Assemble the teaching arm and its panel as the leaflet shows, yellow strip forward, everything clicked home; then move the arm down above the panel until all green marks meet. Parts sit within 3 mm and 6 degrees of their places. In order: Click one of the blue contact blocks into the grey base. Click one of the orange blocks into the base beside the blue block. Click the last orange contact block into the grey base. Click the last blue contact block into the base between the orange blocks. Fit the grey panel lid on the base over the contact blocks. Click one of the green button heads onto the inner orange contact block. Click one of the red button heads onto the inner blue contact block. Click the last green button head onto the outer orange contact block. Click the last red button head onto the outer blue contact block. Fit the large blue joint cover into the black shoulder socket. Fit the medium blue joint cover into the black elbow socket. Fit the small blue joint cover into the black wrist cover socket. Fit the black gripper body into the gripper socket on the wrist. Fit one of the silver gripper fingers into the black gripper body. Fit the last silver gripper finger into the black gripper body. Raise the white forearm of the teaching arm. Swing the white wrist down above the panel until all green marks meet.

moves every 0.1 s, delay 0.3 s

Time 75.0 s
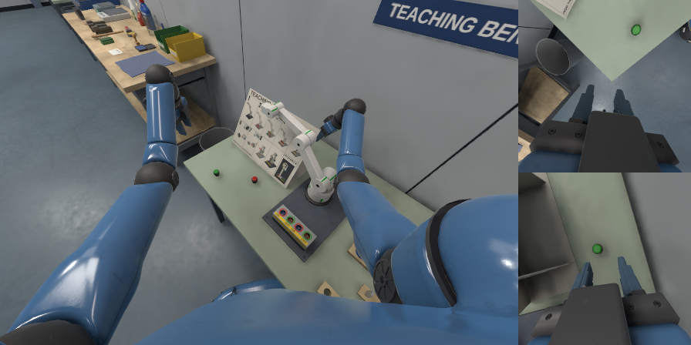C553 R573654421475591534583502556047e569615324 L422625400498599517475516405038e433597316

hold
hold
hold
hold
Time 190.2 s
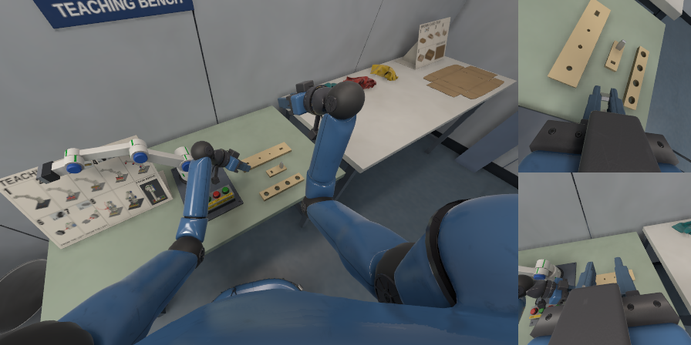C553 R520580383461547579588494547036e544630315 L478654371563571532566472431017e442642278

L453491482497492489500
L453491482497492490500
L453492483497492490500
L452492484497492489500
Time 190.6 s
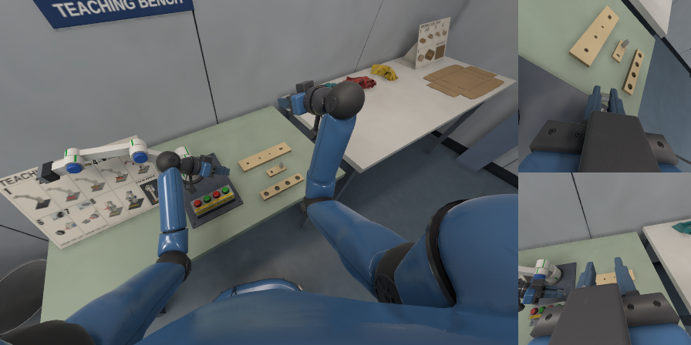C553 R520580383461547579588494547036e544630315 L459650364569562536569459440017e434645270

L452492483497492489500
L452492483497492490500
L452492484497493490500
L452491485497492490500
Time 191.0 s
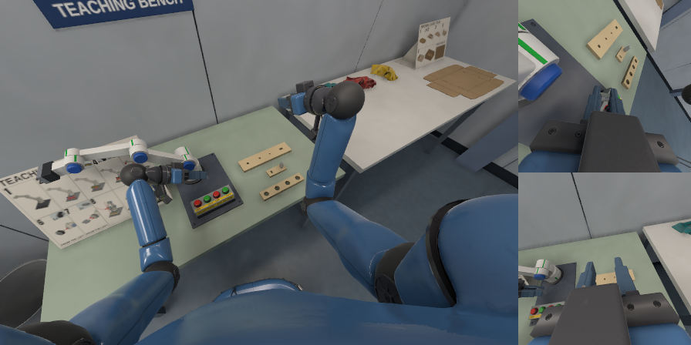C553 R520580383461547579588494547036e544630315 L438646356574552543568446451017e426647264

L451491485497492490500
L452492484498492489500
L452491484498492489500
L452491484497492490500
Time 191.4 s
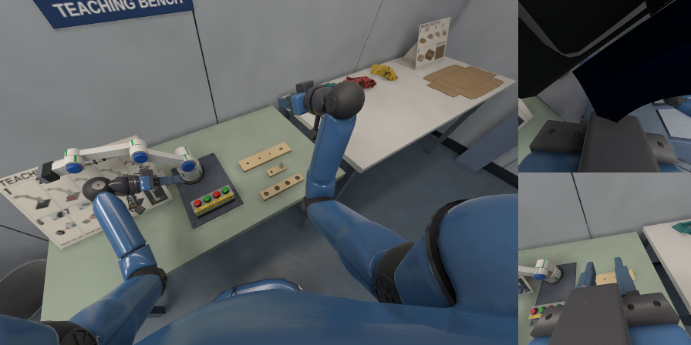C553 R520580383461547579588494547036e544630315 L413642348575541551563432463017e418646261

L451491484497492490500
L452490484497492490500
L452489485497491490500
L452488485498491489500
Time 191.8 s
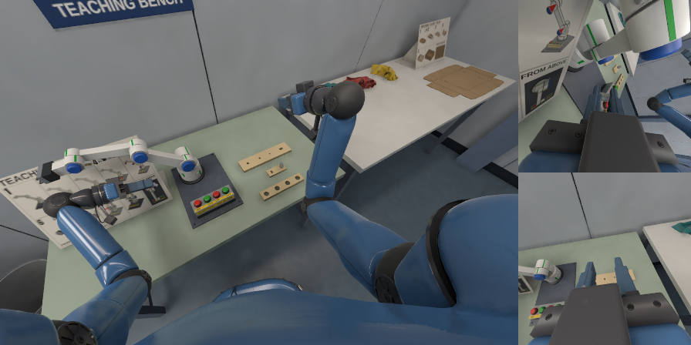C553 R520580383461547579588494547036e544630315 L391638341575531559554421473017e408643259

L451488484498491489500
L451487485497491489500
L452485486497491489500
L453482486497491489500
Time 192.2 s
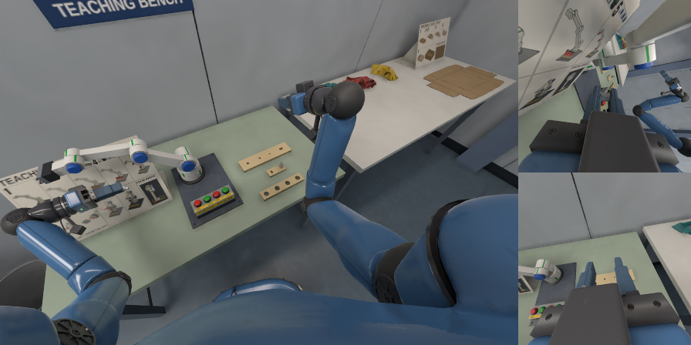C553 R520580383461547579588494547036e544630315 L372634334571522567544412481017e397638257

L453480487497491488500
L454476489497490487500
L456472492497490487500
L461469495498490487500
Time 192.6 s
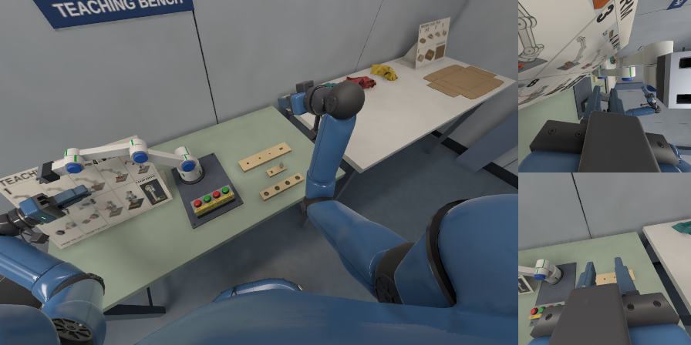C553 R520580383461547579588494547036e544630315 L348626327564512576528404492017e385629255

L469468498498491487500
L478472501498493489500
L485478502499495492500
L492487502499497495500
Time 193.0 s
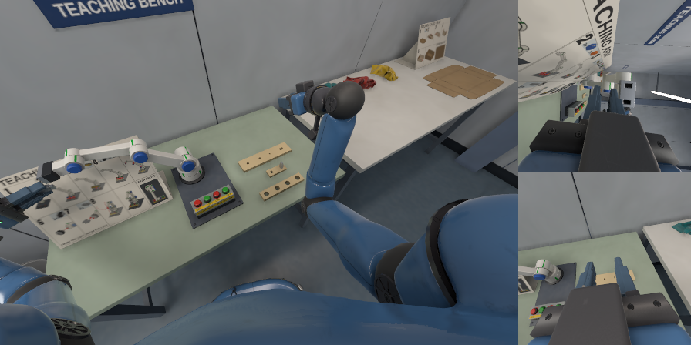C553 R520580383461547579588494547036e545630315 L330612325553503584508400498017e375620253

L497495501
hold
hold
L507500504
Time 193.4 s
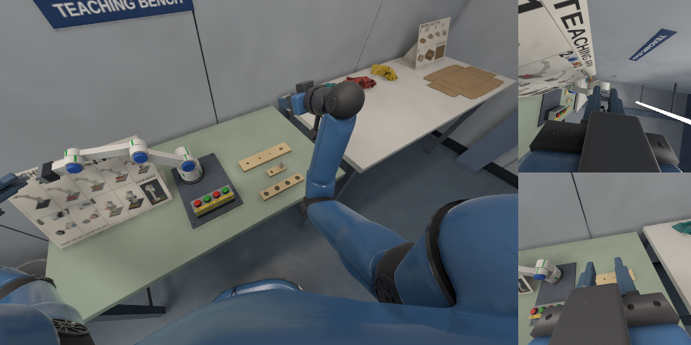C553 R520580383461547579588494547036e544630315 L326606325549500587500400500017e373617253

L513500508501500500500
L515499509
L515499508
L513500507
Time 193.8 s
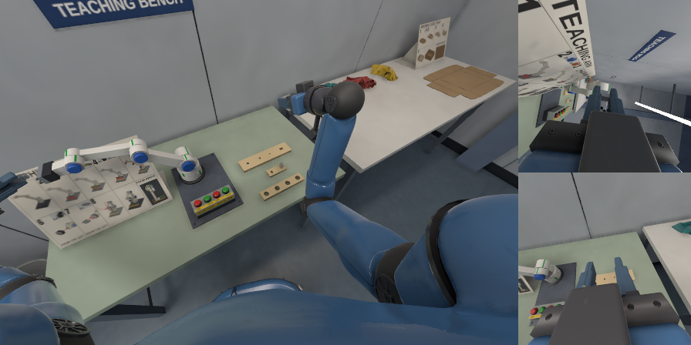C553 R520580383461547579588494547036e545630315 L329606327549500587500400500017e375620253

L510499506
L508499505
L508500504
L506500503
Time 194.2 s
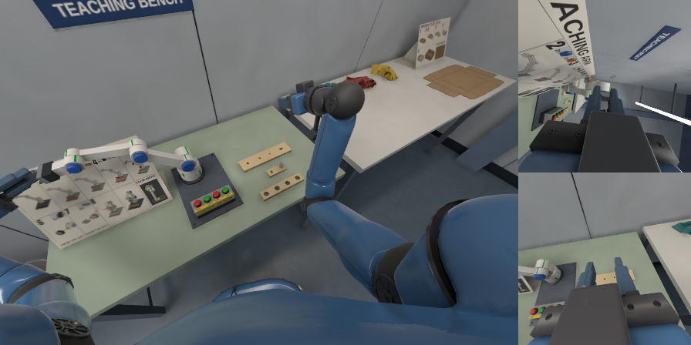C553 R520580383461547579588494547036e544630315 L334606331549500587500400500017e379624254

hold
hold
hold
L504499504
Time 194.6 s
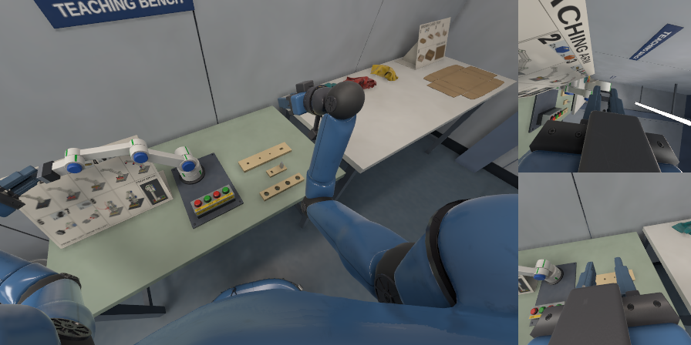C553 R520580383461547579588494547036e545630315 L336606332549499587500400499017e381625255

L507499506
L509499508
L510499510
hold
hold
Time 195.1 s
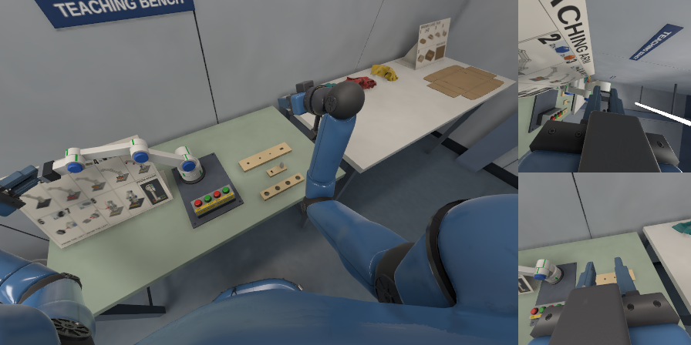C553 R520580383461547579588494547036e545630316 L337606332548499587500400499017e382626255

L506500505
L502500502
L500500500
L499500499
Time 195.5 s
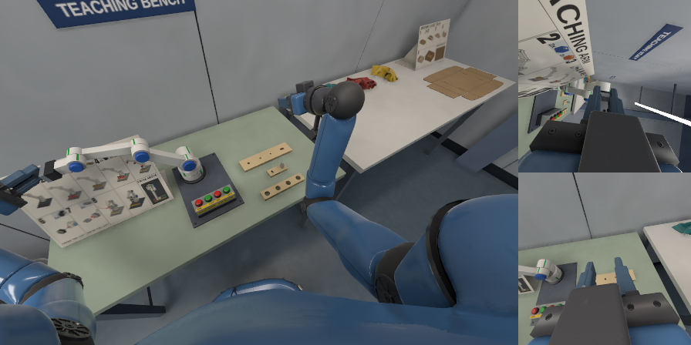C553 R520580383461547579588494547036e545630316 L337606332549499587499400499017e382626256

L500500499
hold
hold
hold
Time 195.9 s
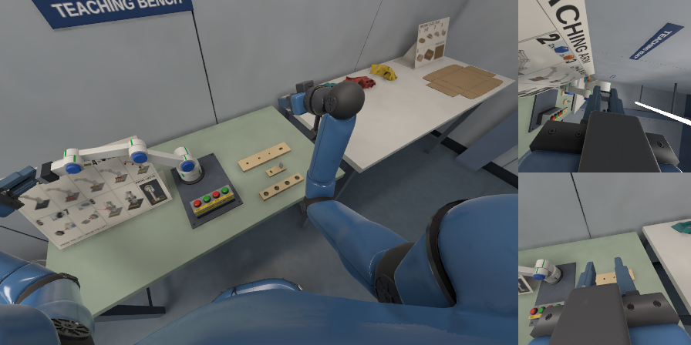C553 R520581383461547579588494547036e544630315 L335606331549499587500400499017e380625254

L499500499500500500510
L499500499500500500508
hold
hold
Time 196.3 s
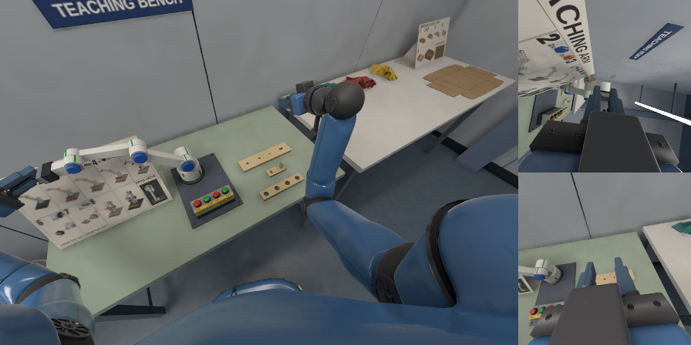C553 R520581383461547579588494547036e544630315 L335606331549499587499400499017e380625254

L499499498
L496499491
L492500484
L491500482
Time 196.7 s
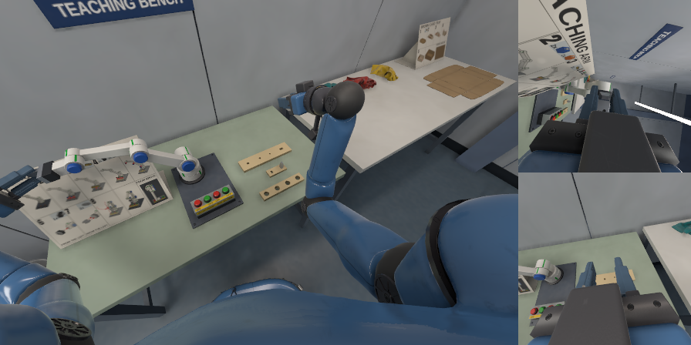C553 R520580383461547579588494547036e545630315 L335606331549499587499400499025e380625254

L494500483501501501500
L503502485502502504500
L514504487503504506500
L527507487504506509500
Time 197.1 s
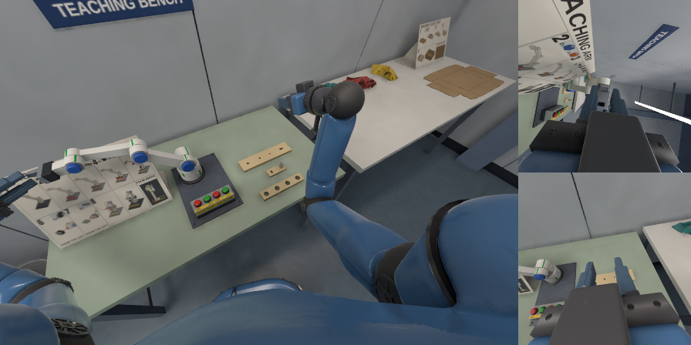C553 R520580383461547579588494547036e544630315 L332606324550499587500400499025e378624251

L537510487506508512511
L545513493507510513500
L550515502506510513500
L551515509506510513500
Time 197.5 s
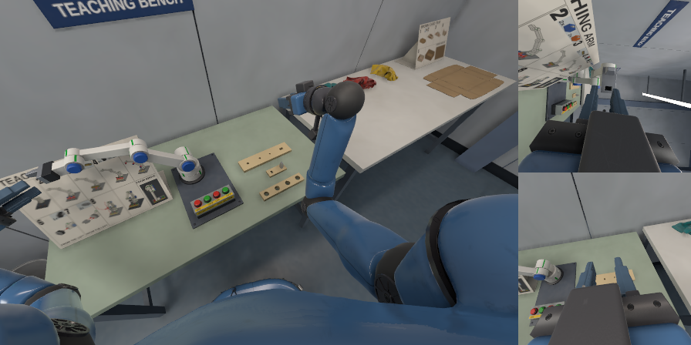C553 R520580383461547579588494547036e544630315 L345610317558501581516402490025e384630249

L551514514506509512500
L551514517505509512500
L550514518504509512500
L549514519504508511500
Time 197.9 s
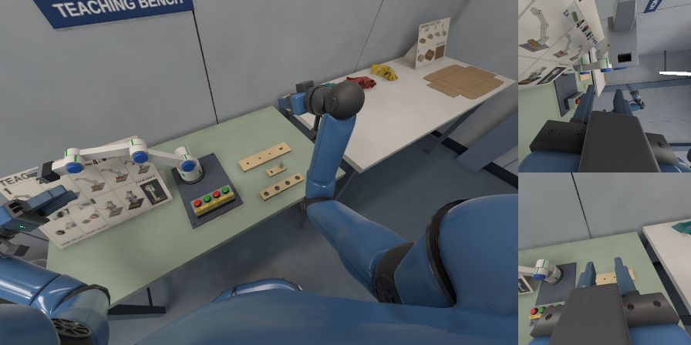C553 R520580383461547579588494547036e544630315 L368617322568507573532408478036e396639251

L548514521504508510500
L547513521504508510500
L547513521505507510500
L547513521505507510500
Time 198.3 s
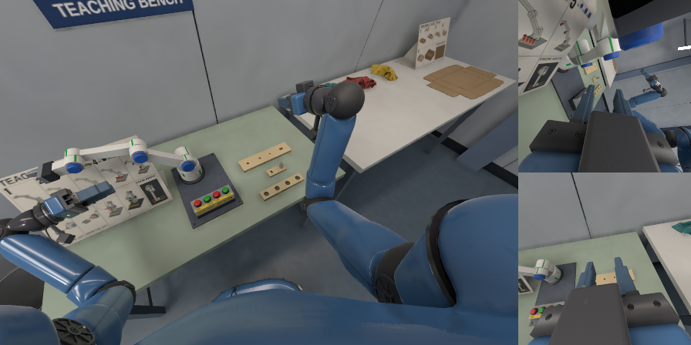C553 R520580383461547579588494547036e544630315 L390623331575515564544416468036e408644254

L547513521504507511500
L547513521504507511500
L547512522504507510500
L546513522504506510500
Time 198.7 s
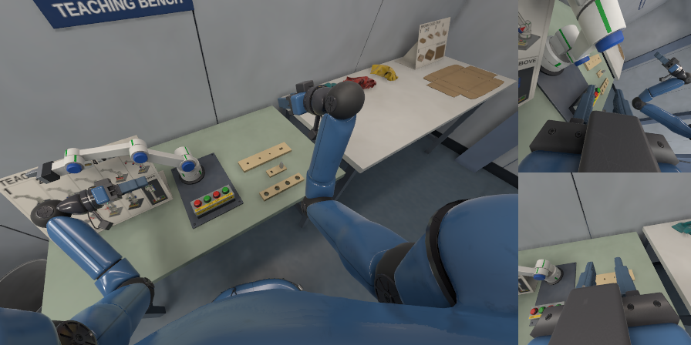C553 R520580383461547579588494547036e544630315 L408629339578522558552425458036e417647256

L546513522504506510500
L546513521504507510500
L547513521504507510500
L546513522504506510500
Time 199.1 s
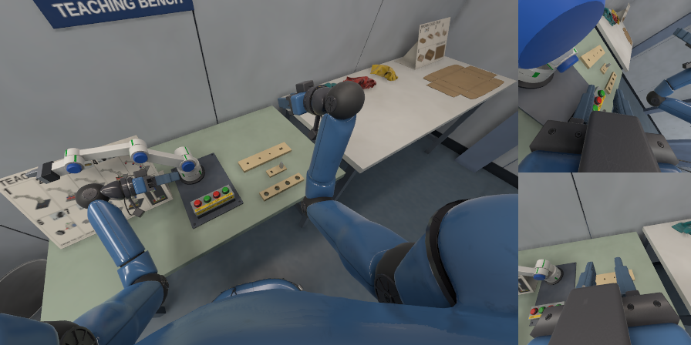C553 R520580383461547579588494547036e544630315 L430635349580531551558437448036e425648259

L546513522504506510500
L546513521504506510500
L546513521505506510500
L546513521505506511500
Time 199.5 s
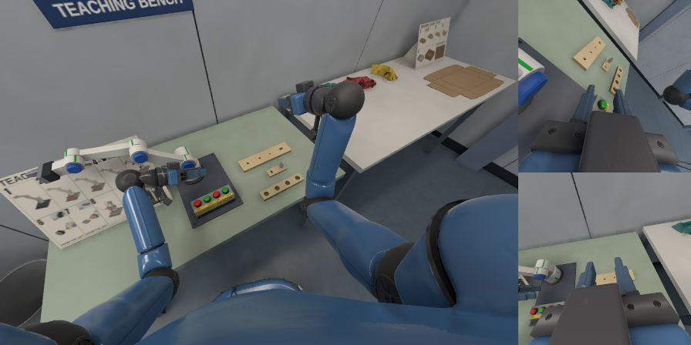C553 R520580383461547579588494547036e544630315 L453641360579542544561452437036e431648264

L546513521504506511500
L547513522504506510500
L546513521505506510500
L546513521505506511500
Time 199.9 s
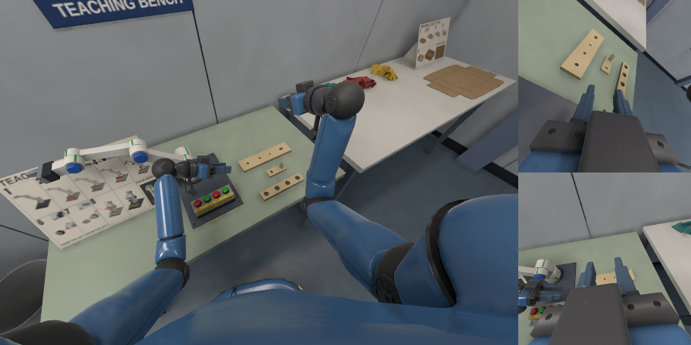C553 R520580383461547579588494547036e544630315 L472647368576551540561465429036e438646271

L546514521505505511500
L546515520505505511500
L545515520505506512500
L542514519505506511500
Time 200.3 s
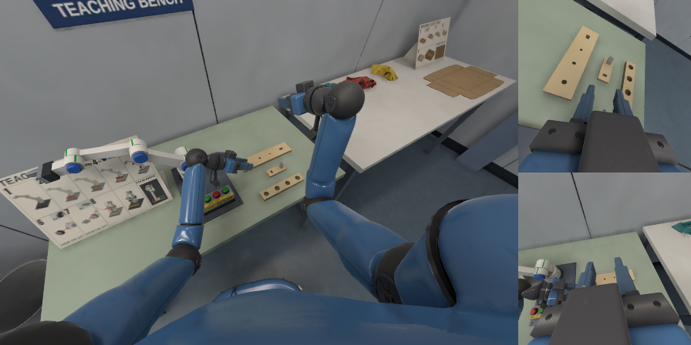C553 R520580383461547579588494547036e544630315 L493653377571560537558480421036e446641279

L537513517505505510500
L528510513504503508500
L519507509502502505500
L509503504501501503500
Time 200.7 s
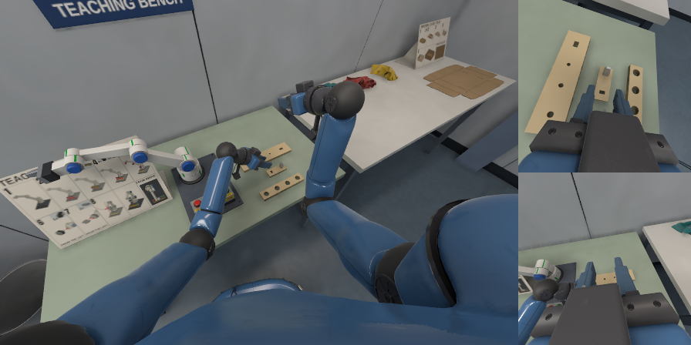C553 R520581383461547579588494547036e544630315 L513661386563569536552497414036e456634288

L502500501
L500499500
hold
L501501501
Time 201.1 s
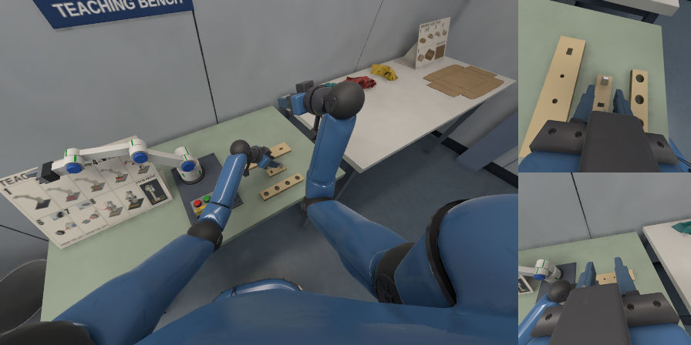C553 R520580383461547579588494547036e544630315 L517662388561571536550500414036e460631291

L505505503500500499500
L509509504
L509510504
L508510504
L508509505
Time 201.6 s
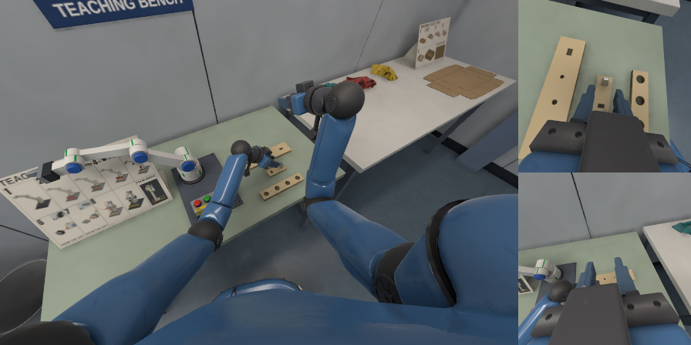C553 R520580383461547579588494547036e544630315 L519664389561570536550500414036e461630292

L508509505
L508509504
L508508505
L508509505
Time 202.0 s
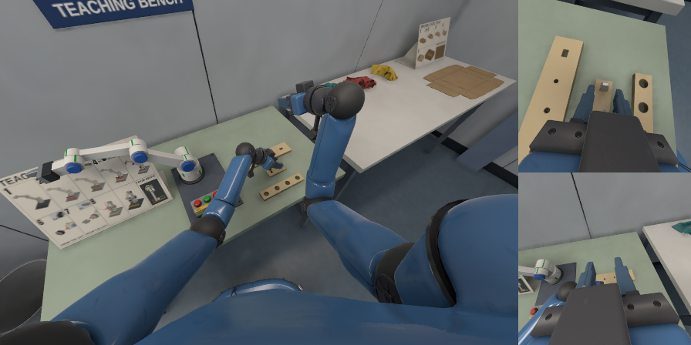C553 R520580383461547579588494547036e544630315 L523669391561570536550500414036e463627294

L508509504
L507508504
L506507503
hold
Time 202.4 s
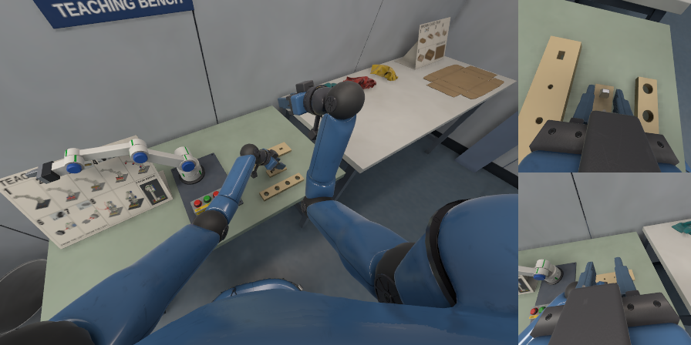C553 R520580383461547579588494547036e544630315 L526673393561570536550500414036e465624297

L501501500
hold
L500499500
L500499500500500500464
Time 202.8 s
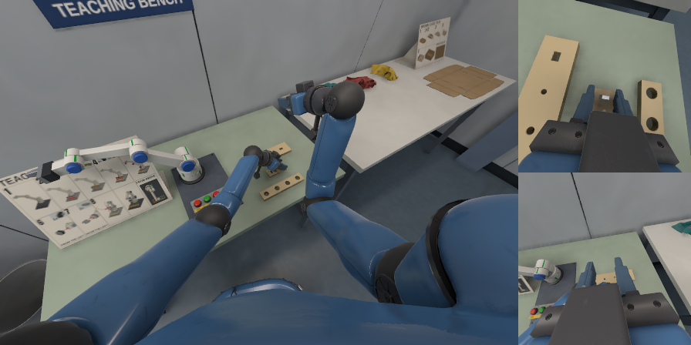C553 R520580383461547579588494547036e544630315 L528675394561570536551500414036e466622298

hold
hold
hold
hold
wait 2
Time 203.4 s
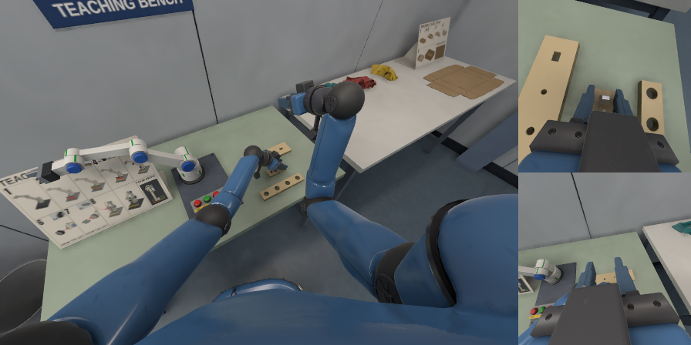C553 R520580383461547579588494547036e544630315 L528675394561570536551500414030e466621299

hold
L500498500
L500492500
L500485500
L500480500
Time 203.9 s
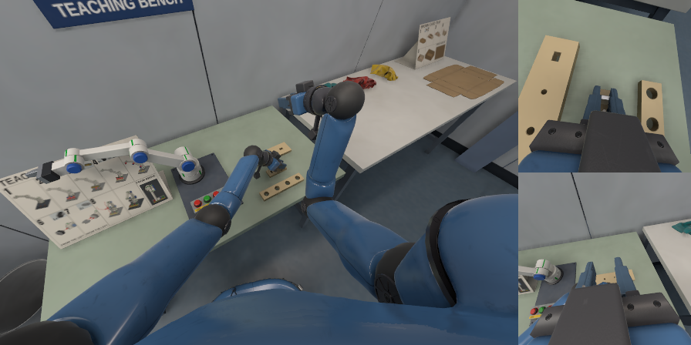C553 R520580383461547579588494547036e544630315 L528675394561570536551500414017e466621299

L500477499
L497481497498498498500
L493487495496496496500
L485488492495495493500
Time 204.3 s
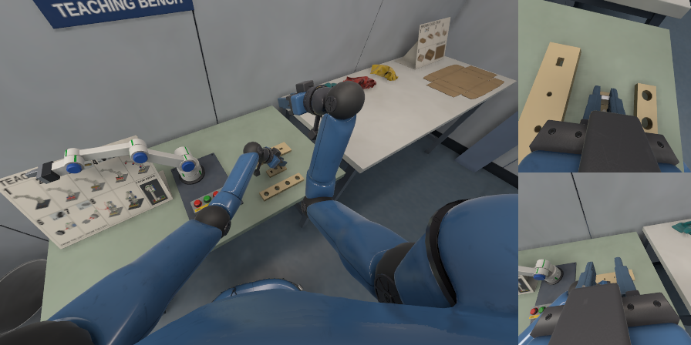C553 R520580383461547579588494547036e544630315 L528668394561570536551500414017e466623298

L476487487493494491500
L469487483492492490500
L464488480491491489500
L461489478491492489500
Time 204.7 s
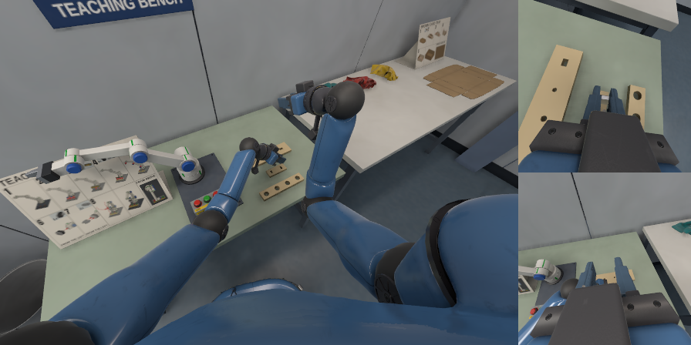C553 R520581383461547579588494547036e544630315 L521661390565567535557488419017e461629293

L461488478491492489500
L461488477490491489500
L460489477491491490500
L463490479492492491500
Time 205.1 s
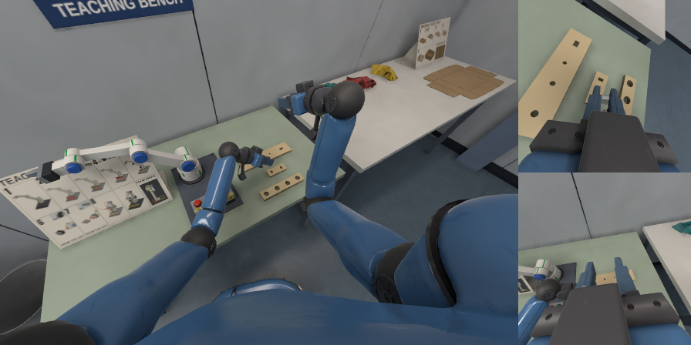C553 R520580383461547579588494547036e544630315 L507656382570562536563471428017e451638283

L469491482493493492500
L477493486494495493500
L484496490496497495500
L491498495
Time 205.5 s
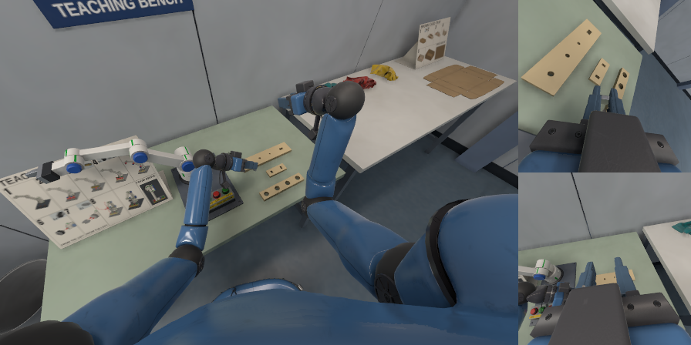C553 R520580383461547579588494547036e545630315 L489651372574555538566451443017e444644274

hold
hold
hold
B500500503
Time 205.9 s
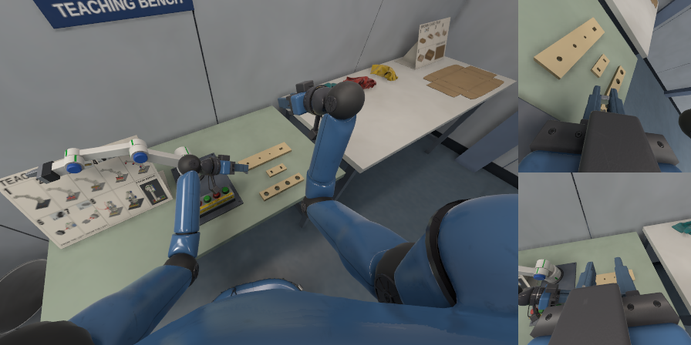C553 R520580383461547579588494547036e544630315 L484649369575553539565446447017e442645271

B500498511
B500497522
B500496534
B501494544
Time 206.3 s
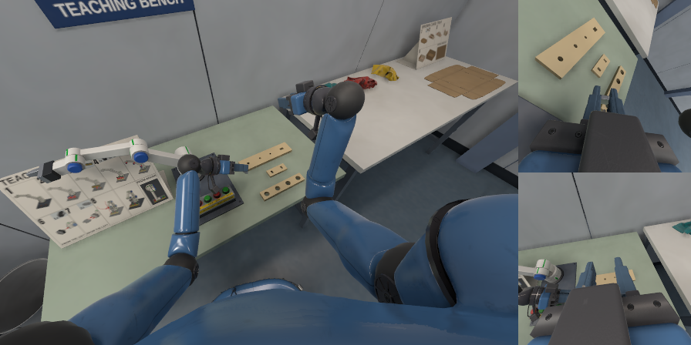C553 R520580383461547579588494547036e544630315 L484649369575554538566446447017e442645271

B501493554
B501492561
B500491568
B501491572
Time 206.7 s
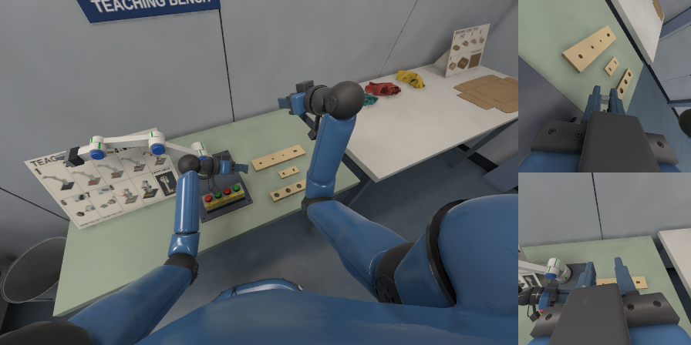C553 R520581383461547579588494547036e546630314 L484650369575554538566446447017e443645273

B501491574
B501490575
B501490574
B501491570
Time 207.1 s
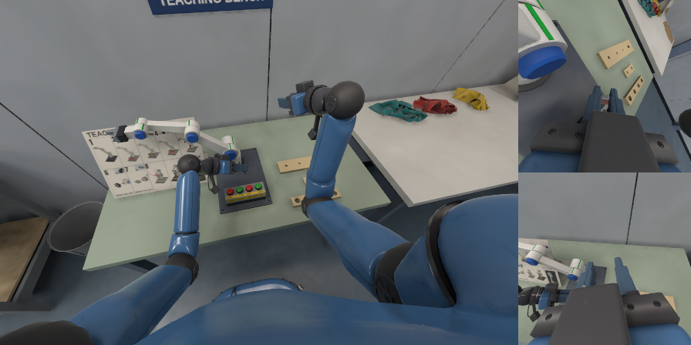C553 R520580383461547579588494547036e547630314 L484649369575554538565446447017e443645273

B500492564
B500493558
B501494550
B501495539
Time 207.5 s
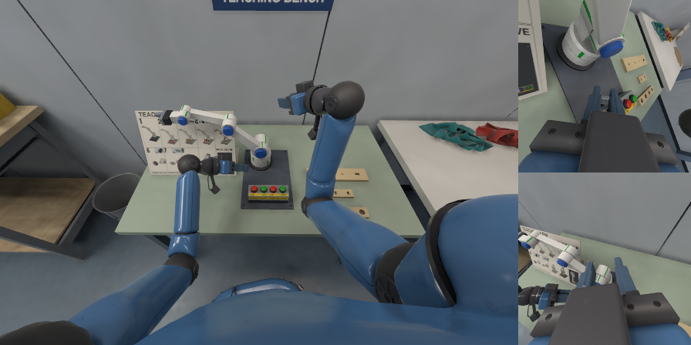C553 R520581383461547579588494547036e544630315 L484650369575554538565446447017e442645271

B500496528
B500497517
hold
hold
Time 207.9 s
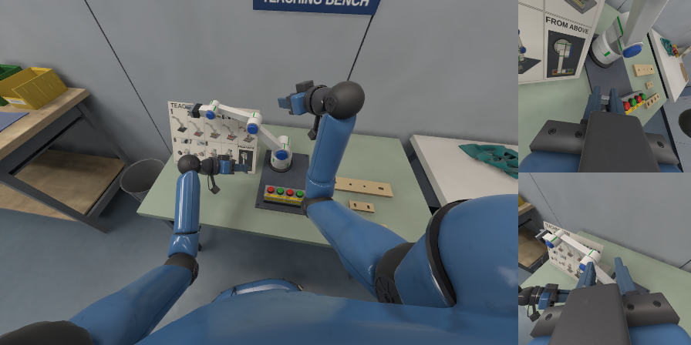C553 R520581383461547579588494547036e545630314 L484650369575553538565446447017e442645271

hold
hold
L493496504499499498500
L485491508497498495500
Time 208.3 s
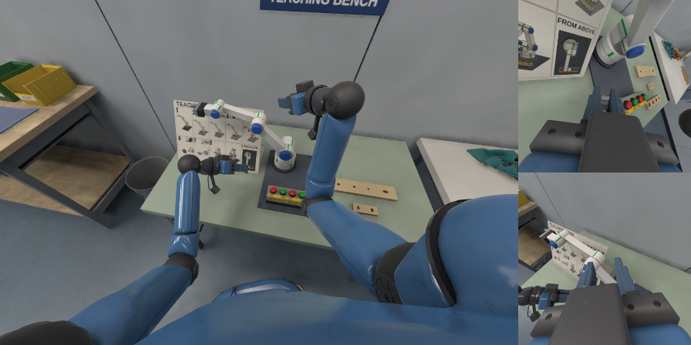C553 R520580383461547579588494547036e544630315 L484649369575554538566446447017e442645271

L477487512496497492500
L471484516495496490500
L466481519494495488500
L462479521493495487500
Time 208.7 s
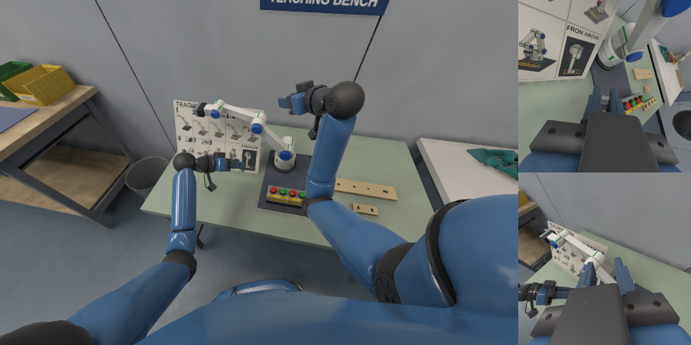C553 R520580383461547579588494547036e544630315 L478646372578550539563440451017e439644275

L461478521493494487500
L461478521493494487500
L462478521493494486500
L462477521493494486500
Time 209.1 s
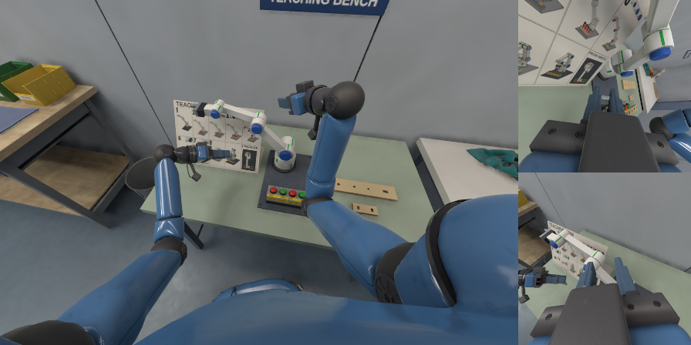C553 R520580383461547579588494547036e544630315 L462637381583538541553424463017e431638283

L461476522493494487500
L462476522493494487500
L464475522493494486500
L465474522493494486500
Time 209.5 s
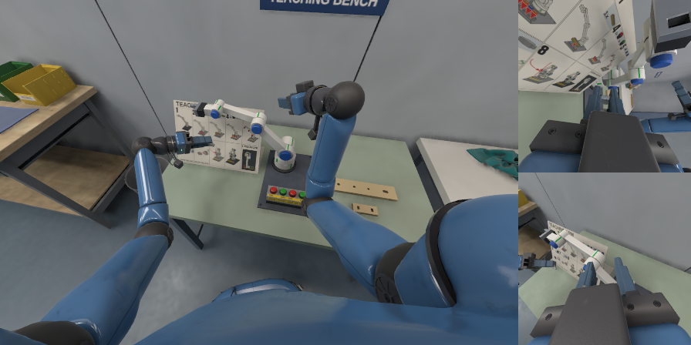C553 R520580383461547579588494547036e544630315 L442625392586523545536409478017e421629292

L469474523493494487500
L475474523493494487500
L482477520493494487500
L488481517494495489500
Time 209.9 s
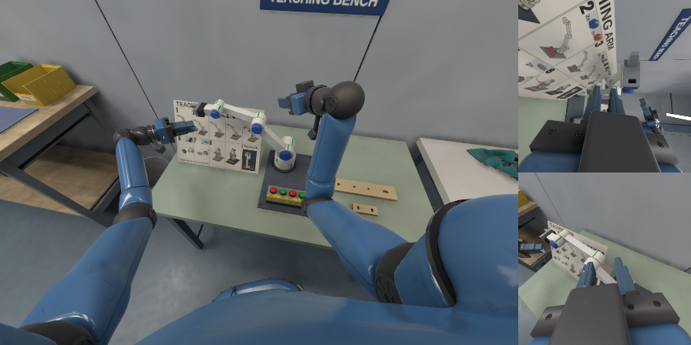C553 R520580383461547579588494547036e544630315 L427614403586509551516402491017e412616300

L494486512496497492500
L498491507497498494500
L500496504
L500499501500500499500
